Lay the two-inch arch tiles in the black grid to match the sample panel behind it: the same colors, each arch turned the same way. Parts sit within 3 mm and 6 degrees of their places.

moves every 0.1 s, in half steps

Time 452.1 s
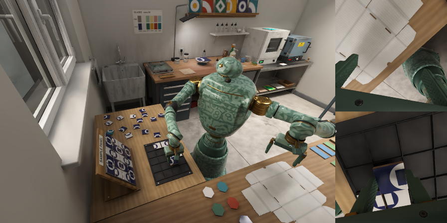C536 R513709395500600499406500467049e511655468 L645662367501600501423500564110e708633392

R499526502
R499522502
R499510502500500500512
hold
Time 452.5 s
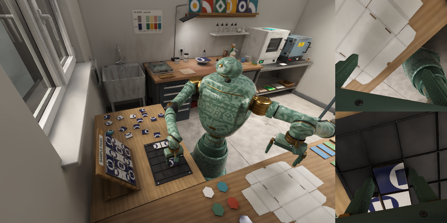C536 R512713395500600500406500467061e512657468 L645662367501600501423500564110e708633392

hold
R500500500
R499496502
R495480515
R486464533500502500500
R472472560500504500500
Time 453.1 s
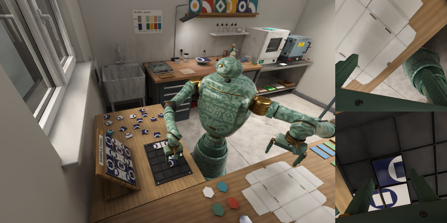C536 R511709398500600499405499467061e508656471 L645662367500600501423500564110e708633392

R462488582500506500500
R457498595
R458498600503504499500
R458500600503506499500
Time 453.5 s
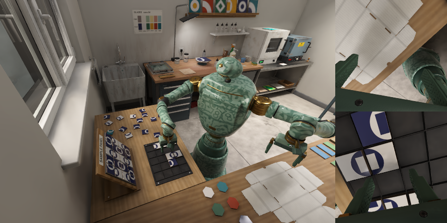C536 R502707417499600499404499471061e494657489 L645662367500600501423500564110e708633392

R456500599
R456500599501504498500
R456500599503506499500
R456500599503506499500
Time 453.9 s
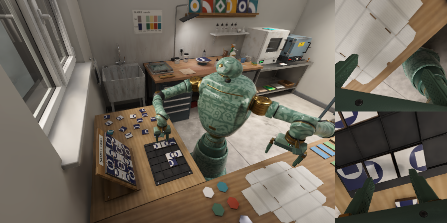C536 R493707438499600499403499474061e486656510 L645662367500600501423500564110e708633392

R459502598
R462512588500504500500
R467522573502504501500
R480516544
